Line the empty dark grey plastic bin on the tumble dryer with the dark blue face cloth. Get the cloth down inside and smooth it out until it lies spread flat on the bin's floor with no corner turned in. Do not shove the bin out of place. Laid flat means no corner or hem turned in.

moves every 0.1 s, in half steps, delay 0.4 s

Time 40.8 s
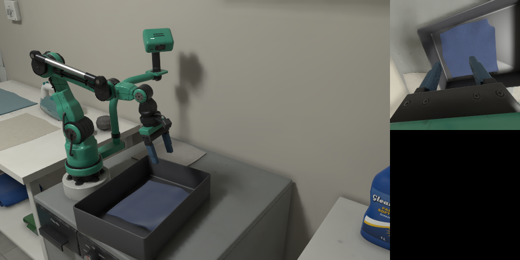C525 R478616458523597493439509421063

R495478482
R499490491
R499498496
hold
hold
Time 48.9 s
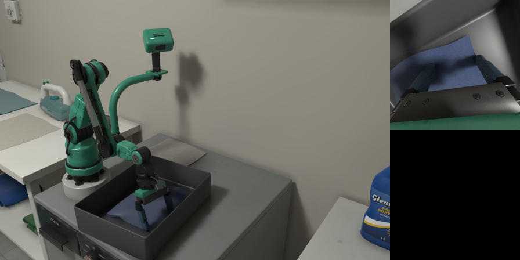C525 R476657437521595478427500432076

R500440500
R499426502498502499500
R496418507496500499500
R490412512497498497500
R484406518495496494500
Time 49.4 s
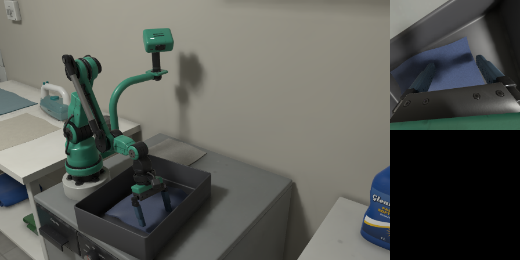C525 R475651436521595478426500433076

R480406523495494494500
R480404525494494494500
R480404525494494494500
R480408525494494494500
R483416522495496496500
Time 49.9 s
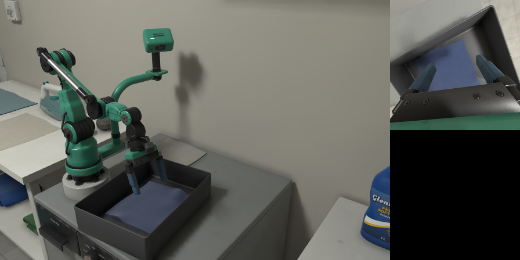C525 R472627439524594475427500432076

R486436517497498497500
R493460510497498497500
R496478505
hold
R500498500
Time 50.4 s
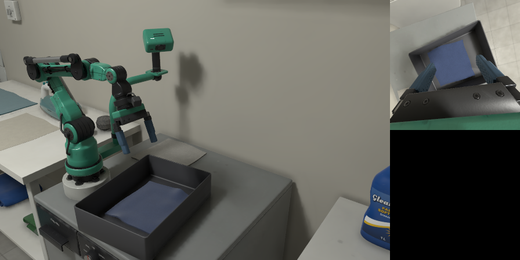C525 R467602445529591471430500428076

hold
hold
hold
hold
hold
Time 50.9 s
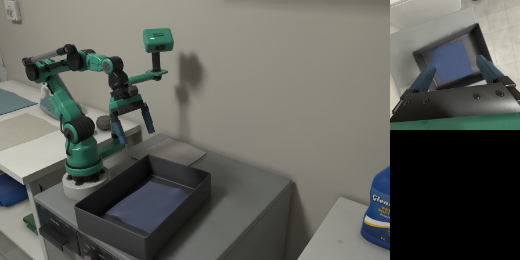C525 R466598446530591470431500428076

hold
hold
hold
hold
hold
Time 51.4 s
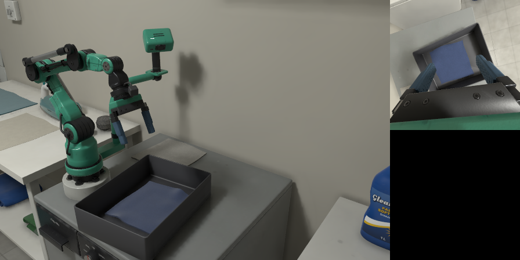C525 R466598446530591470431500428076

done
